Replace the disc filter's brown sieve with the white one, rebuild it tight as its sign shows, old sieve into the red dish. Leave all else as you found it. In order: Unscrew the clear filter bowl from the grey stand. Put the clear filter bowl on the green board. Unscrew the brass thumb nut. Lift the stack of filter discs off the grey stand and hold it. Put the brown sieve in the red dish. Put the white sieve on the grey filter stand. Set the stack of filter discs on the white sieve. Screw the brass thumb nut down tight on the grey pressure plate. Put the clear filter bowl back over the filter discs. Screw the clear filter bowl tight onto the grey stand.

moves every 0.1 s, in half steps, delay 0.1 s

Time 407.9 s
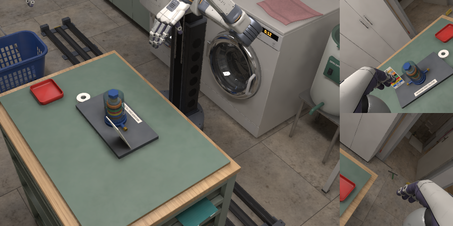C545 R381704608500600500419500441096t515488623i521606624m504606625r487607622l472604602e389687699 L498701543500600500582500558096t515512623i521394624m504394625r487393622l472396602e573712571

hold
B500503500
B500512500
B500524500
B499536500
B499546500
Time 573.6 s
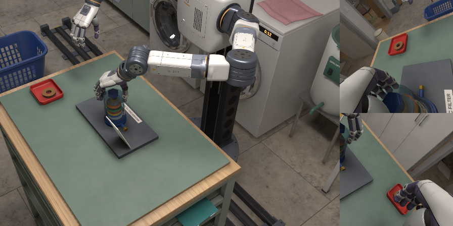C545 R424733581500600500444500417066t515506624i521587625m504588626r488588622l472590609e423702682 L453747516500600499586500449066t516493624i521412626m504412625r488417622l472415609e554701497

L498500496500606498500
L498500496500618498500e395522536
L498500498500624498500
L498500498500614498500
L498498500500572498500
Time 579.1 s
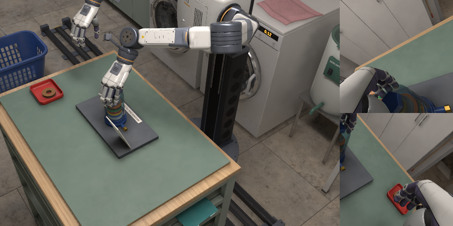C545 R424733581500600500444500417066t515506624i521587625m504588626r488588622l472590609e423702682 L453748516501600500575500566066t516492625i521411625m504410625r488416621l473418611e548680505

L500498498500594500500e556538468
L500498496502586500500
L498498496502582500500
L498498496502580502500
L498498498502580502500e495572482
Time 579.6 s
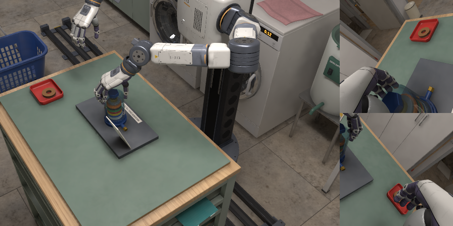C545 R424733581500600500444500417066t515506624i521587625m504588626r488588622l472590609e423702682 L453748516500600499600500493067t516492625i521411625m504410625r488416621l473417611e557691499

L498500498502584500500
L498500496500588498500
L498500498500596498500
L498500498502606498500
L498500498502618498500e393522536
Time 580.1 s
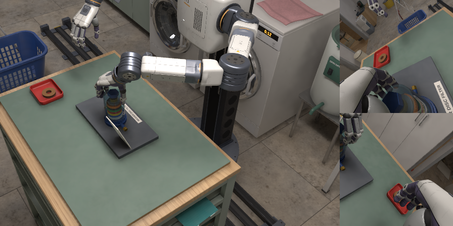C545 R424733581500600500444500417066t515506624i521587625m504588626r488588622l472590609e423702682 L453748515500600499562499422066t517492625i521411625m504410625r488416621l473417611e546706499

L498500498500624498500t498478498i499513500l499497498
L498500500500614498500
L498498502502570498500
hold
hold
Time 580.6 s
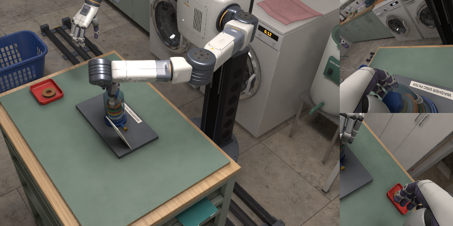C545 R424733581500600500444500417066t515506624i521587625m504588626r488588622l472590609e423702682 L453748515499600500492500400066t517492625i521411625m504410625r488416621l473417611e525707509

hold
L500498502500494498500t498484499i499509500m501506500l499497499
L498498502500488498500t500496500i500503500m500502500l500499500e512492495
L500500502500478500500t501501500i500499500m500499500r500499500
L500500502500464500500t501503500i500496500m500497500r500496500l500496499
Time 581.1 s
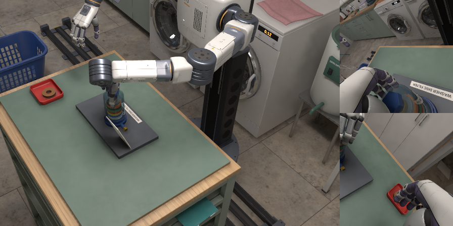C545 R424733581500600500444500417066t515506624i521587625m504588626r488588622l472590609e423702682 L453748515500600500500500400069t517494625i522410625m504410625r488416621l473417611e527706507

L500500502500432500500t500506500i500494500m500494500r500493500l500494498
L500500500500402500500t500508500i499494500r500490500l499492497e594492453
L502500500500388500500t499507500i499499500m500498500l499491497
L504498502502386500500t499502500
L502498504502396502500l499493497e578466482
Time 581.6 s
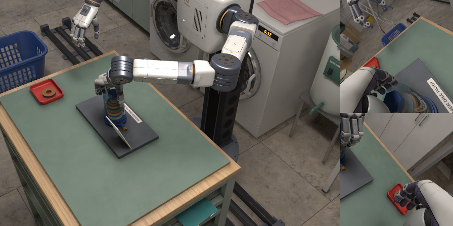C545 R424733581500600500444500417066t515506624i521587625m504588626r488588622l472590609e423702682 L453748515501600499573499432083t516503625i521405625m504405625r487405621l473410609e549704498

L498498502502406502500l499495498e557448494
L498500502500414502500
L500500502500416500500
L500500502500418500500e503444514
L498500500502416500500
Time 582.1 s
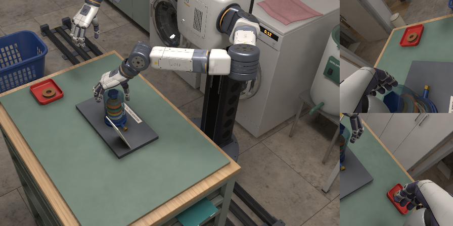C545 R424733581500600500444500417066t515506624i521587625m504588626r488588622l472590609e423702682 L453748516501600500600499504081t515502625i521406625m504405625r487405621l473407608e557691499

L498500500500414500500l500497499e475476512
L498500500500410500500
L496500500500400502500
L496500500500392500500e421470538
L496500500500384500500
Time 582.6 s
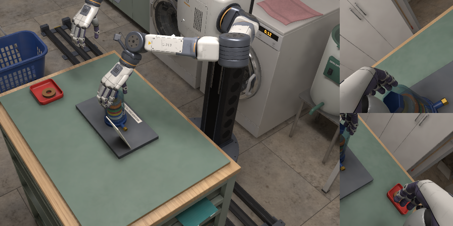C545 R424733581500600500444500417066t515506624i521587625m504588626r488588622l472590609e423702682 L453748516500600500564500577081t515502625i521406625m504405625r487405621l473404607e545684504

L498500500500380498500e402480555
L498500500500382498500
L500500500500382498500
L500502500500382498500e416518556
L500502500502380498500e422518558
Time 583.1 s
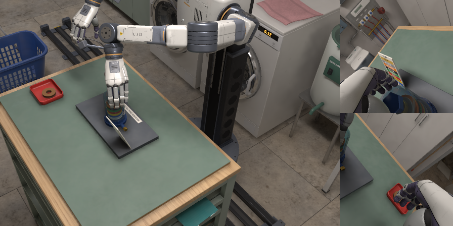C545 R424733581500600500444500417066t515506624i521587625m504588626r488588622l472590609e423702682 L452747515499600500464500593081t515502625i521406625m504405625r487405621l473404607e522684518

L500502500502382498500
L502502500500386498500e440530548
L502502500500418500500e459512539
L500498500500464502500
L500498500500492500500
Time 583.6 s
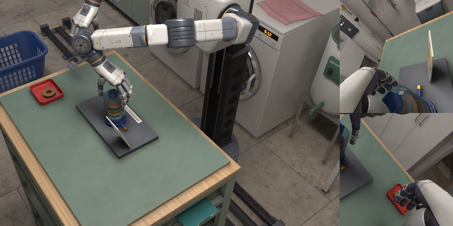C545 R424733581500600500444500417066t515506624i521587625m504588626r488588622l472590609e423702682 L452748515500600500408500538081t515502625i521406625m504405625r487405621l473404607e509688528

hold
L500500500
Lt500498500i500502500m500503500r500503500l500502501
L500500500500502500500t500491500i500506500m500506500r500506500l500505502
L500502500500504500500t500492501i500505501m500502500r500506500
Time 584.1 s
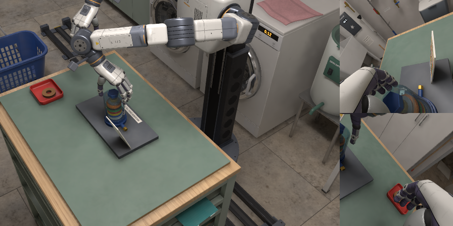C545 R424733581500600500444500417066t515506624i521587625m504588626r488588622l472590609e423702682 L452748515500600500408500539076t516499625i521408625m504408625r488408621l473406608e509688529

L500502500500510500500t499496500i500505500m500505500r500505500l500504502
L500500500500518500500t499502500i500499500m500505500r500505500l500505501
L500500500500542500500t499504499i500498499
L500500500500568500500t500497500i500502500m500501500
L500500502500590500500t501484500i500509501m500503500l499498499e548460471
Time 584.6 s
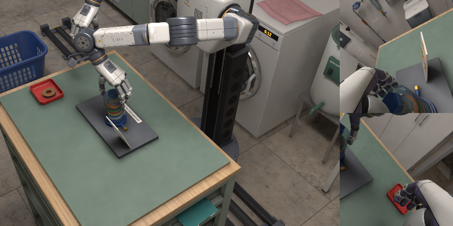C545 R424733581500600500444500417066t515506624i521587625m504588626r488588622l472590609e423702682 L452748515500600500423500564072t515497625i521409625m504412625r488415621l473417611e513685526

L498500502500608500500t501473498i500514500m500506499
L498500500500616500500t501472497i500515500m500508499e573462455
L500500500500618500500t501472497i500517499m501510499r500502500l499498498
L502500500500620500500t502472496m501511499r500503500l499499498e592484445
L500498500502616500500
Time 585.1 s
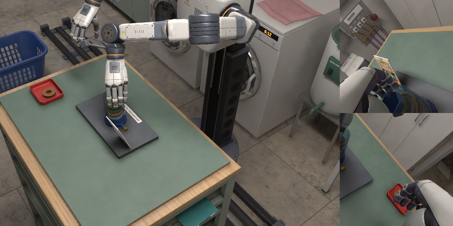C545 R424733581500600500444500417066t515506624i521587625m504588625r488588622l472590609e423702682 L452748516500600500515500599066t515493625i521412626m504412625r488416621l473416610e532677514

L500498500500600500500
L500498500500572502500e561512466
L500498500500554502500
L500498500502548500500
L500498500502548500500
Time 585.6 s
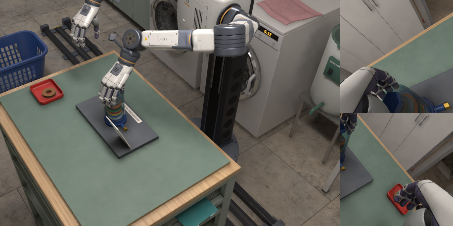C545 R424733581500600500444500417066t515506624i521587625m504588626r488588622l472590609e423702682 L453748516500600500574500568066t515493625i521412626m504412625r488417621l472416609e548680505

L500498500500548500500
L500498500500548500500e529514486
L500498500500550500500
L500498500500550500500
L500498500500550500500
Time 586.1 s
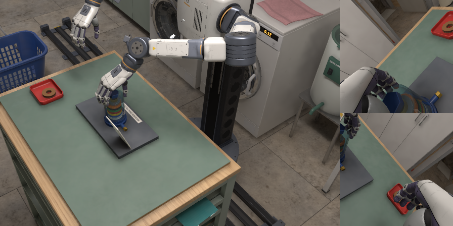C545 R424733581500600500444500417066t515506624i521587625m504588626r488588622l472590609e423702682 L453748516500600500596500529066t515493625i521412626m504412625r488417621l472416609e555685501

L500498500500550500500
L500498500500550500500
L500498500500550500500
L500498500500550500500e496524494
L500498500500550500500
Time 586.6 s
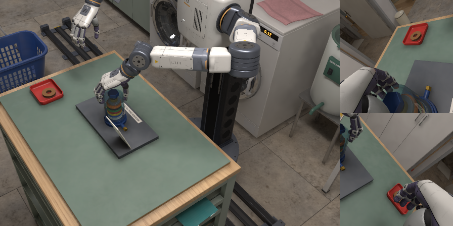C545 R424733581500600500444500417066t515506624i521587625m504588626r488588622l472590609e423702682 L453748516500600500599500485066t516493625i521412626m504412625r488417621l472416609e557693498

L500498500500550500500
L500498500500550500500
L500498502500550500500
L500498502500542500500
L502498502500528500500t496472496
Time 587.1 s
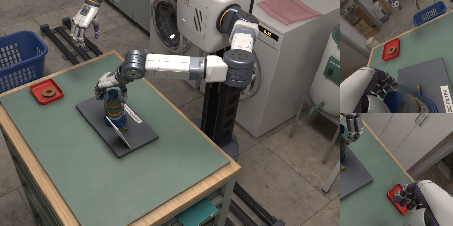C545 R424733581500600500444500417066t515506624i521587625m504588626r488588622l472590609e423702682 L453748515500600500584500446066t520493625i521412626m503413625r488417621l472416609e553700498

L502498502500520500500
L502498502500520500500t494472496i500517499
L502498502500520500500
L500500500500498500500t492472496m503510499
hold
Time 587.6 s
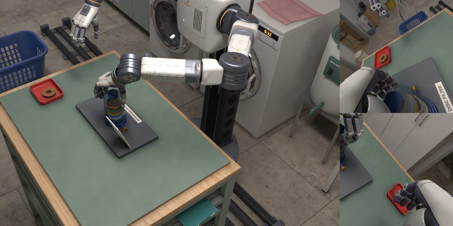C545 R424733581500600500444500417066t515506624i521587625m504588626r488588622l472590609e423702682 L453748515500600501578501438065t521493625i520412625m502413625r488417621l472416609e551702498

Lt490472496m503509499
hold
hold
L500498500500508500500
L500498500500514500500t490472496
hold
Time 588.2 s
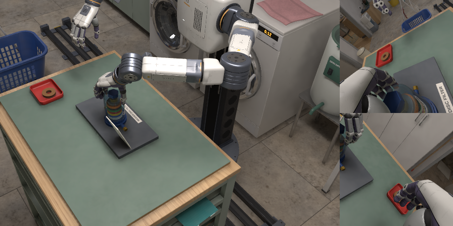C545 R424733581500600500444500417066t515506624i521587625m504588626r488588622l472590609e423702682 L453748515500600501578501438066t519493625i521411625m503412626r488417621l472416609e551702498

hold
Lt487472495
hold
hold
Lt486472495i501517499m503510498
L502498502
L502496502
Lt484472495
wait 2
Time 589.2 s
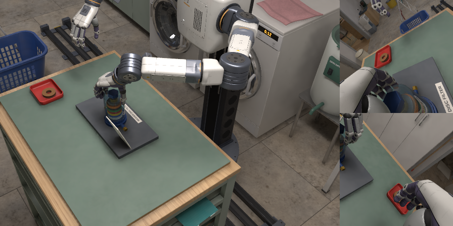C545 R424733581500600500444500417066t515506624i521587625m504588626r488588622l472590609e423702682 L453748516500600501578500437066t518493625i520412625m504412625r488417621l472416609e551702498

Lt492486499i501508500m501506500
Lt501500500i500499500m499500500
Lt501502500i500497500m500498500r500498500l500498500
Lt501504500i500496500m500496500r500495500l500495500
Lt499511500i500490500m500490500r500485500l500486497
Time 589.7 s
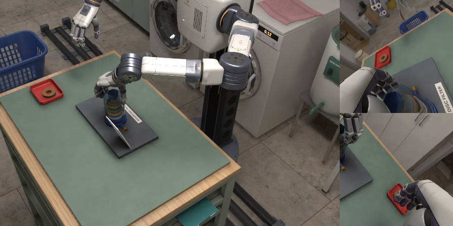C545 R424733581500600500444500417066t515506624i521587625m504588626r488588622l472590609e423702682 L453748516500600501577501436070t519495625i521409625m503410625r488417621l472415609e551702498

Lt497513499m500490500r500486500l500487496
Lt497508500i500495500m500494500r500489500
Lm501498500
L500490498
L500472500t499499500
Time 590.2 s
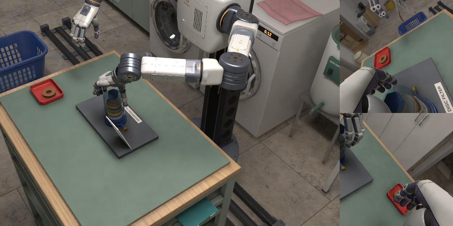C545 R424733581500600500444500417066t515506624i521587625m504588626r488588622l472590609e423702682 L453747516500600501576501435091t516507625i521400625m504400626r487401622l472402605e551702498

L504450498500498500500t499499500
L510434497500496500500e512468503
L525430490500488500500e530462500
L545440483500476500500
L564456477500466500500
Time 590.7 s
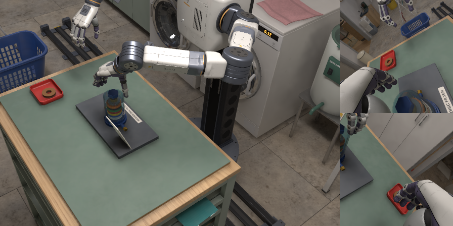C545 R424733581500600500444500417066t515506624i521587625m504588626r488588622l472590609e423702682 L456733514500600501580501440090t515506625i521401625m504400626r487400622l472402605e557695498

L576464471500460500500
L582470470500458498500
L583472468500456498500
L570474473500462500500
L549482482500474500500e556496506
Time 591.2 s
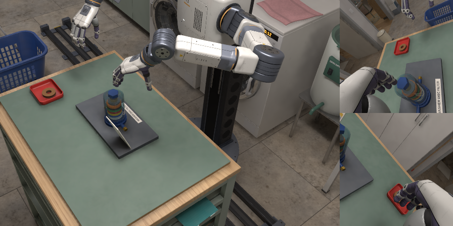C545 R424733581500600500444500417066t515506624i521587625m504588626r488588622l472590609e423702682 L476724507500600500596501473090t515506625i521401625m504400626r487400622l472402605e581694497

L527492490500486498500
hold
L500500498
hold
hold
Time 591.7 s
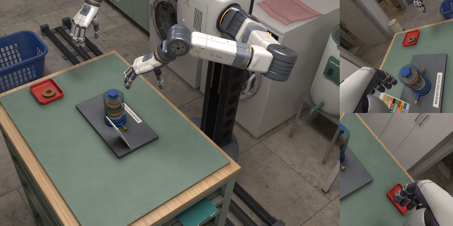C545 R424733581500600500444500417066t515506624i521587625m504588626r488588622l472590609e423702682 L482723505500600500598500482090t515506625i521401625m504400626r487400622l472402605e584693498

hold
hold
hold
hold
hold
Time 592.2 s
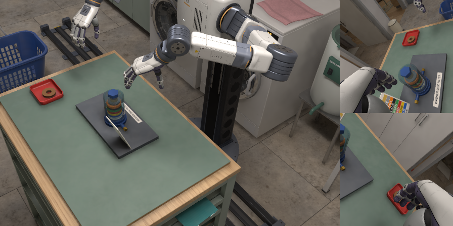C545 R424733581500600500444500417066t515506624i521587625m504588626r488588622l472590609e423702682 L482723505500600500598500482090t515506625i521401625m504400626r487400622l472402605e584693498

hold
hold
hold
hold
hold
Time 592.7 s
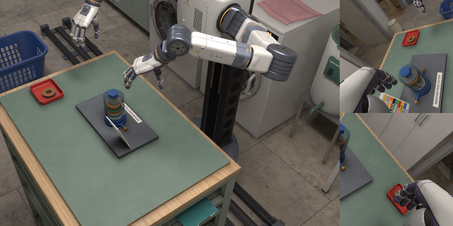C545 R424733581500600500444500417066t515506624i521587625m504588626r488588622l472590609e423702682 L482723505500600500598500482090t515506625i521401625m504400626r487400622l472402605e584693498

done
